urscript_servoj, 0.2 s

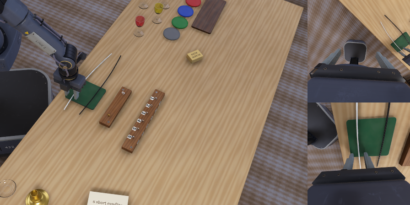R joints 26 26 -4 111 -26 36 -66, 376 -395 830, 0 0 -100, 84 -54 0, 31. L joints -41 37 -4 75 -14 80 42, 444 -42 1063, 0 0 -100, 0 -100 0, 110. Torso joints 490. Camera 419 -1254 2036, 19 54 -82, 98 -18 11
servoj([0.4506, 0.4460, -0.0759, 1.9359, -0.4623, 0.6366, -1.1542]) # right
rq_move(183) # right
servoj([-0.7237, 0.6528, -0.0640, 1.3133, -0.2374, 1.4035, 0.7350]) # left
rq_move(0) # left
set_torso([0.490])

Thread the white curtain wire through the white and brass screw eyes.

servoj([0.4559, 0.4732, -0.0829, 1.9348, -0.4685, 0.6085, -1.1472]) # right
rq_move(215) # right
